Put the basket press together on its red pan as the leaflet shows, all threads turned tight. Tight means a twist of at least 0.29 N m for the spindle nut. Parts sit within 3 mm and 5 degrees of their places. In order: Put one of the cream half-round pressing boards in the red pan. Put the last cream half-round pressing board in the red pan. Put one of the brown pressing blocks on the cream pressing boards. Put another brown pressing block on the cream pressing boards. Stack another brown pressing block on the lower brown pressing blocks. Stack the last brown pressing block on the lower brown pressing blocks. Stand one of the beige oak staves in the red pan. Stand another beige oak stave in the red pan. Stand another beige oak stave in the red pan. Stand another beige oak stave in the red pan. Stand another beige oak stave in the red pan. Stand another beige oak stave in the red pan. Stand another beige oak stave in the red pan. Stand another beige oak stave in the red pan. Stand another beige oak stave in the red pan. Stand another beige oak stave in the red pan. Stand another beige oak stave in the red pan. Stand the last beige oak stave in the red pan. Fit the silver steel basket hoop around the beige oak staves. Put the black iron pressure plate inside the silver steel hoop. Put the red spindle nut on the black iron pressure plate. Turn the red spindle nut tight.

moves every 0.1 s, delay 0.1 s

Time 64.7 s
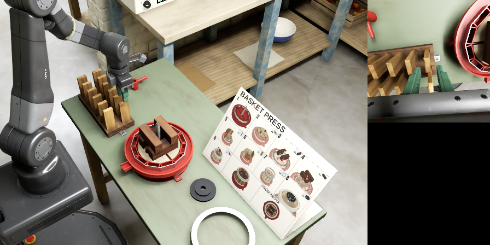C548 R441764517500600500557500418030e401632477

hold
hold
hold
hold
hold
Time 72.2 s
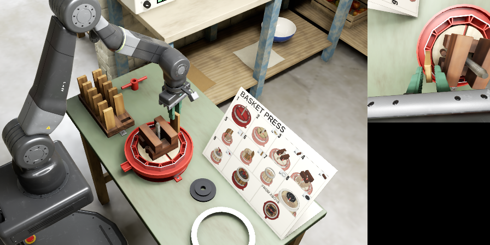C548 R489763494500600499435499424022e428639471

R496479501500497500508
R485473508501490500500
R472474516501481500500
R458485523500473500500
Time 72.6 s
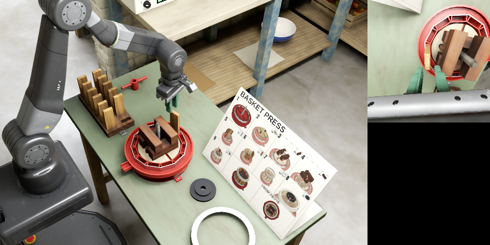C548 R483753498500600500448500415029e419634468

R450497527500467500500
R448506530500464500500
R447510530500464500500
R447513530500464500500
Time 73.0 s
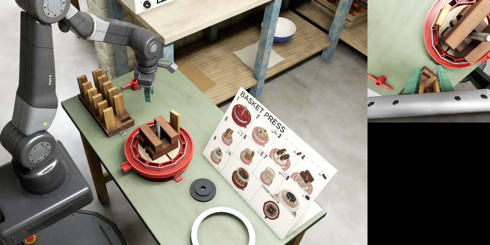C548 R461755511500600499497499400030e408631471

R448513529501464500500
R451514527501466501500
R456514524500470501500
R468514518500478500500
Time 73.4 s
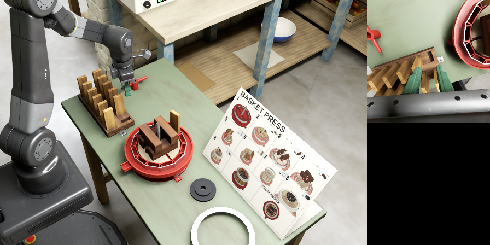C548 R440761523501600500546499411030e400632477

R480512511501486500500
R491507505501493501500
R497502501
hold
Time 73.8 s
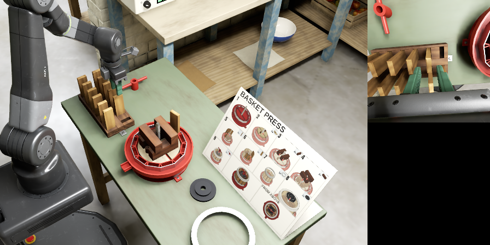C548 R434764526500600500558500418030e398633480

hold
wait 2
R501499499
hold
R501500499
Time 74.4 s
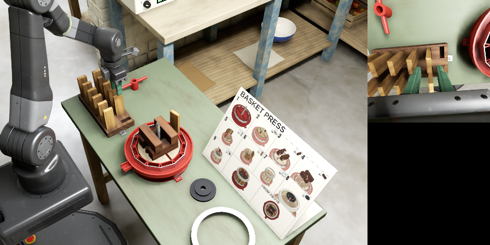C548 R434764526500600500557500418030e399633480

hold
hold
hold
R499504499
R499509498
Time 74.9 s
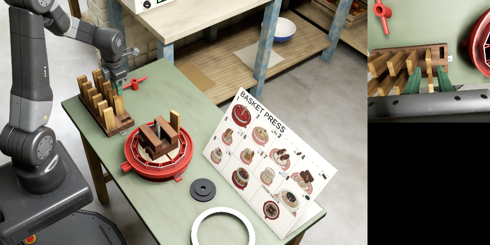C548 R434765526500600500557500418030e399633481

R499514498
R499516499500501500500
R499515499
R500511499
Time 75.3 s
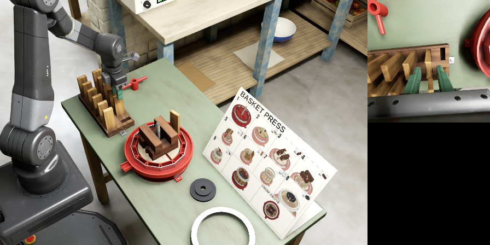C548 R434772526500600500557500418030e401636486

R500505499
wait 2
R500500499500500500470
hold
R500499499
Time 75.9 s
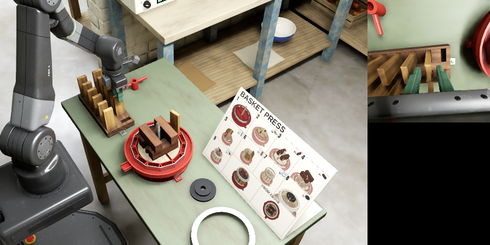C548 R434773526500600500557500418030e401637487

hold
hold
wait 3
R500492499
R500483499
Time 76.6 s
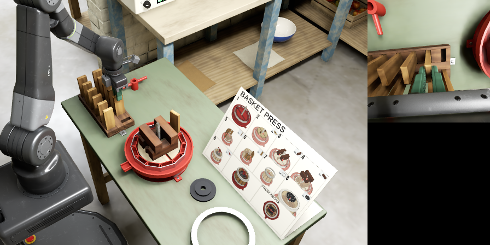C548 R434773526500600500557500418011e401636486

R500473499
R503467497500502500500
R520469487500510500500
R538476476500519500500
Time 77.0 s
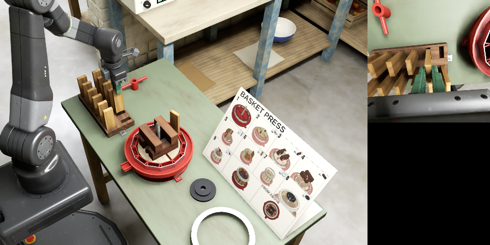C548 R436761525500600500554500416011e399631476

R549484470500524500500
R553488469500526500500
R554492468499527499500
R552494468499527499500
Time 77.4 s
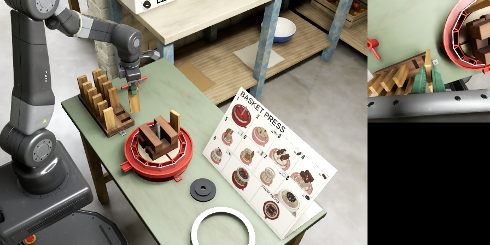C548 R457754512499600501521501402011e407631470

R546496472500524499500
R538498476500519500500
R527503483499513500500
R516506490499508499500
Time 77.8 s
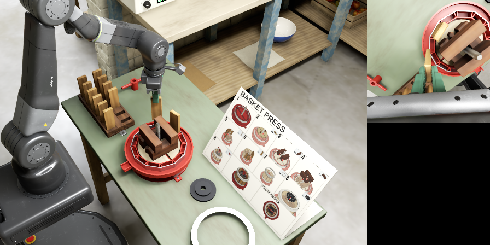C548 R476753501499600500488500401011e416633468

R507504496500504499500
hold
hold
hold
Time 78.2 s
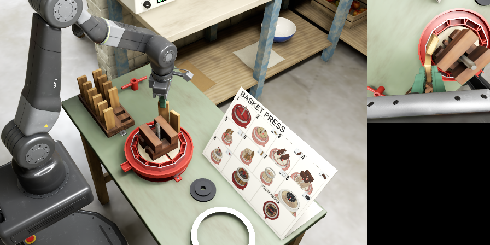C548 R479755499500600500483500401011e417634469

hold
hold
R498499500
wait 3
R499502499
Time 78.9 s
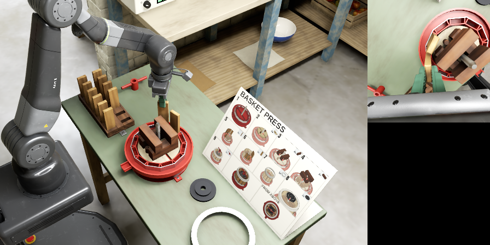C548 R478754499500600500483500401011e417634469

R499504499
R499506499
R499508499
R499509499
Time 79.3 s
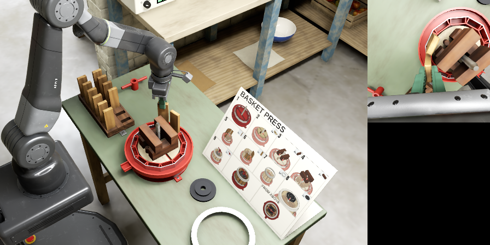C548 R478757499500600500483500401011e418635470

R499509499
R499509499
R499509499
R500507500
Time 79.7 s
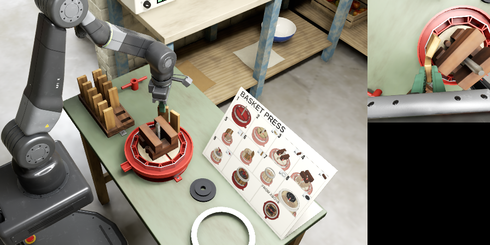C548 R478762499500600500483500401011e421636471

R500505500500501500511
hold
R499500499500500500500
hold
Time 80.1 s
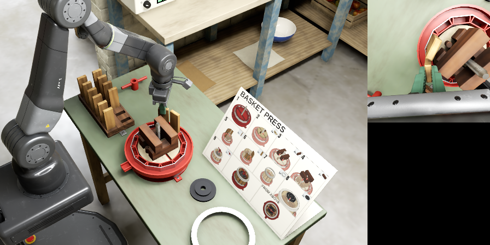C548 R478763499500600500482500402022e421637472

R499500499
hold
hold
hold
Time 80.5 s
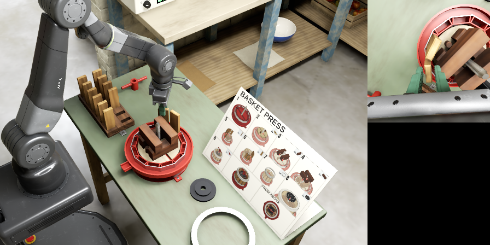C548 R478763499500600500482500402022e422637472

R498489500
R494480500500498500500
R478480503500491500500
R461486506500483500508
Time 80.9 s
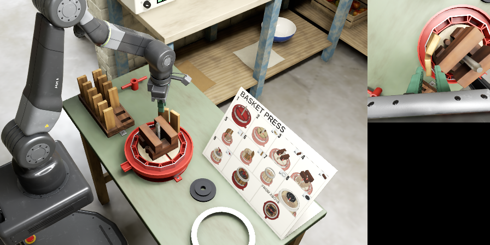C548 R474757500500600500488500401022e416634469

R448494508500477500500
R442502509500475500500
R440507509500474500500
R440509509500474500500
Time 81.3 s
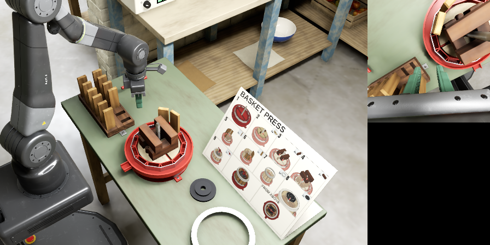C548 R451757504501600500524500403030e402629467

R443511508500475501500
R450512507500478501500
R464512506501484501500
R478511504501490500500
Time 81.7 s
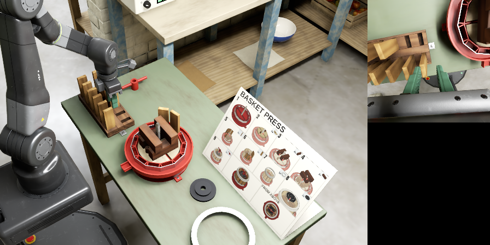C548 R429762507500600500554500416030e394628467

R490507501
R497502500500499501500
hold
hold
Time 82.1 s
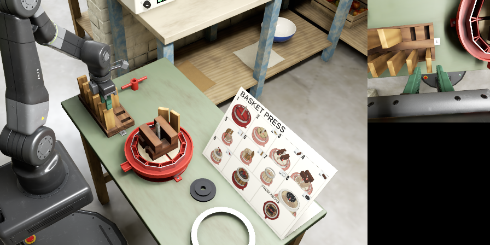C548 R427764508500600500557500418030e394628469

hold
hold
R500500499
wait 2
R500505499
R500510498
R500514498
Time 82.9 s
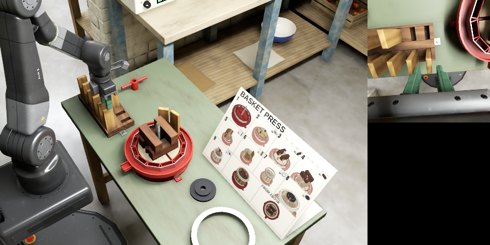C548 R427766508500600500557500418030e395629471

R500516499
R500515499
R500511500
R500506499
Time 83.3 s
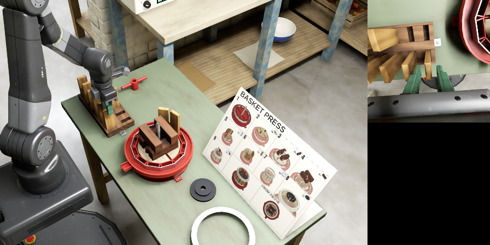C548 R427772507500600500557500418030e397632477

hold
hold
R499499500500500500470
hold
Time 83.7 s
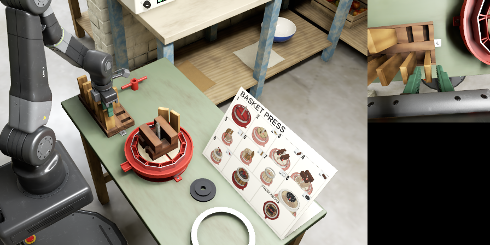C548 R427773507500600500557500418030e398632478

hold
hold
hold
R500500499
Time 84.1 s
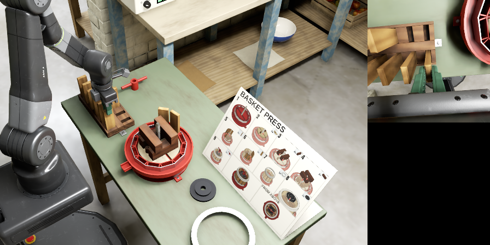C548 R427773507500600500557500418011e398632478

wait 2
R500493499
R500486499
R500477499
R502472499
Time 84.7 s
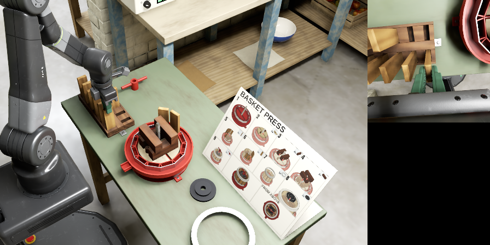C548 R427769507500600500557500418011e395629472

R515471496500503500500
R529473493500506500500
R542479490500508500500
R550485488500509499500
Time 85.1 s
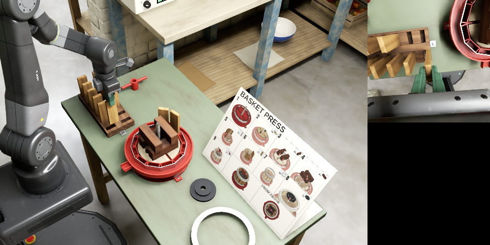C548 R435757505500600500552500415011e396627463

R553490488500510499500
R551493488500509499500
R544496489499508500500
R536498491499507500500
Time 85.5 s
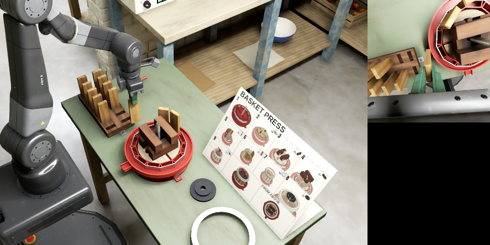C548 R458753500500600501540501408011e405629464

R524503494500505499500
R514506497
R506504498500501499500
hold
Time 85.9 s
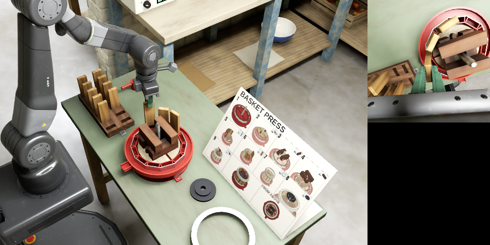C548 R467754498500600500534500406011e410631466

hold
hold
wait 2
R499502501
R499505501500500501500
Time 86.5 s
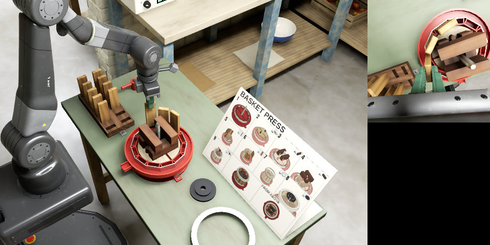C548 R467755498501600500534500406011e410631466

R499507500
R499507500
R499507500
R500507499
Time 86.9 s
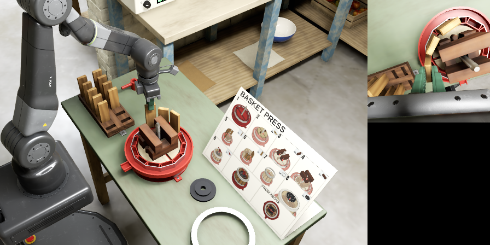C548 R467758499499600500534500406011e412632468

R500508499
R499509499
R499508500
R499506500500500500511
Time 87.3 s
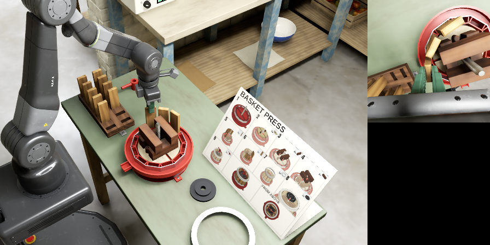C548 R467762498500600500534500406011e414633470

R499504499
hold
hold
hold
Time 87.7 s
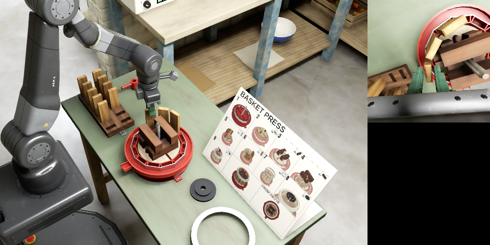C548 R467763498499600500534500406022e415634470

hold
R499491500
R498481500500500500508
R494471501500499500500
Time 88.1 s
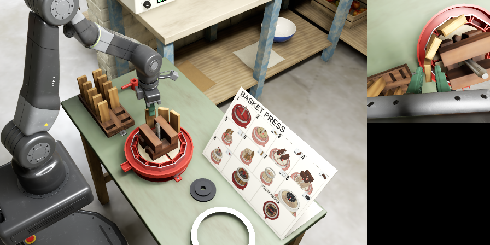C548 R467761499499600500534500406029e413632468

R486466504500498500500
R471473511500495500500
R457486517500493500500
R450501519500492500500
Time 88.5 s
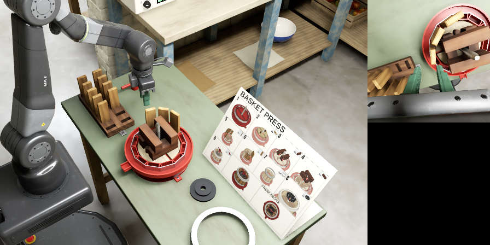C548 R458749502500600500539500408030e401628462

R449512519500492500500
R450519519500492500500
R451522518501492500500
R456522516501493501500
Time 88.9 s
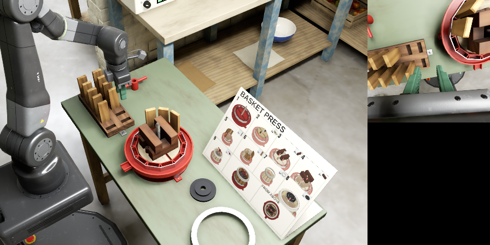C548 R436755511501600499550499413030e394627465

R463521514500494501500
R473518510500495500500
R483514506
R493507502501499501500
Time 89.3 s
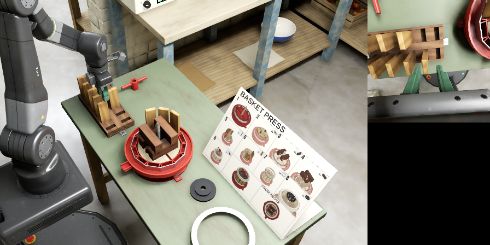C548 R422763516501600499557499418030e391629472

hold
R500500499
hold
hold
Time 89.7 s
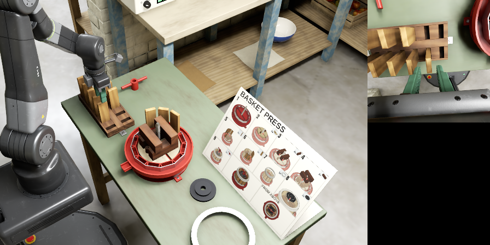C548 R421764516500600500557500418030e392629473

R500504499
R500509499
R499514499
R499517499
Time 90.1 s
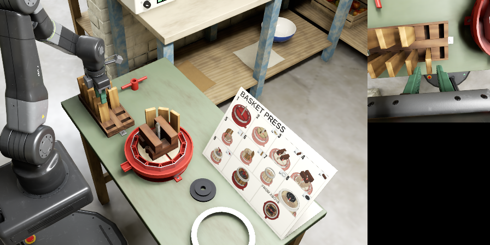C548 R421767516500600500557500418030e393631476

R500515499
R500511499
R500506499
hold
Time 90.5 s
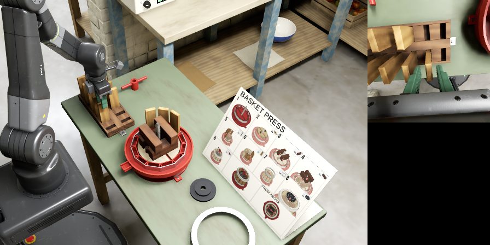C548 R420773516500600500557500418030e394633482

hold
R500499499500500500470
hold
hold
hold
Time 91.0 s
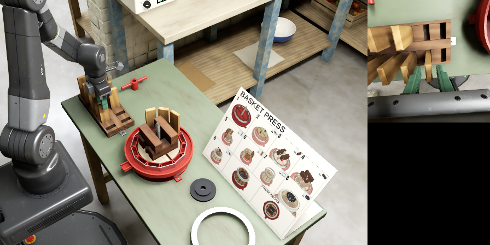C548 R420773516500600500557500418015e394633482

hold
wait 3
R500492500
R500484500
R500476499
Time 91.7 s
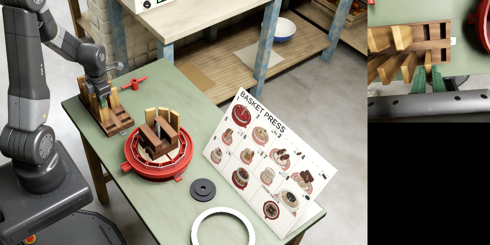C548 R421771517500600500557500418011e393632478

R502471497
R515469489500497500500
R530472480500493500500
R541479474500490500500
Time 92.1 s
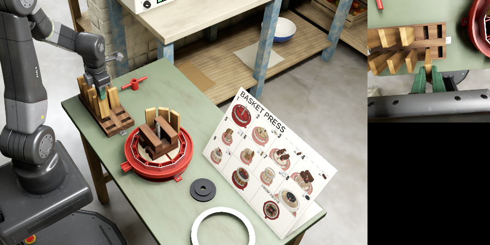C548 R425759514500600500560500420011e392627465

R546486470500489499500
R548490469500489499500
R547492469499490499500
R541495472499492499500
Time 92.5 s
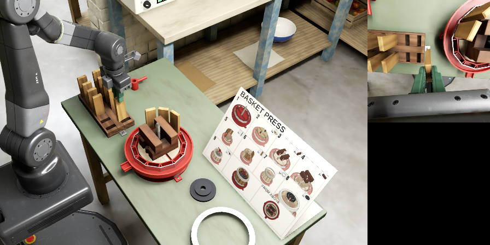C548 R445753501500600501572501430011e397626459

R533500477499495499500
R521506484500497500500
R512509490500499500500
R505506495
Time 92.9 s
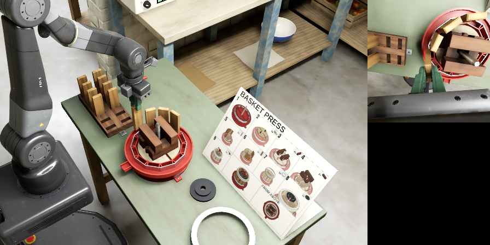C548 R457753492499600501576501436011e403628460

hold
hold
hold
hold
R500502500
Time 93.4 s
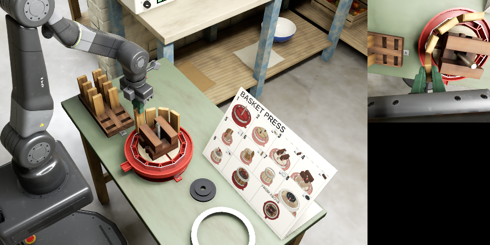C548 R458754492500600500576500435011e403628460

R499504500
R499506500
R499508500
R500509499
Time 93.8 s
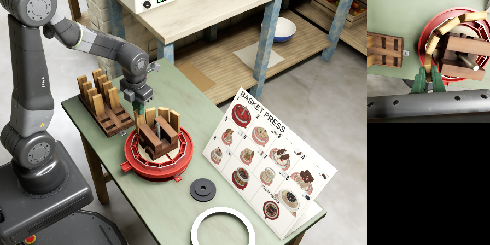C548 R457757492500600500576500435011e405628462

R500510499
R499510500
R499509500
R500507499
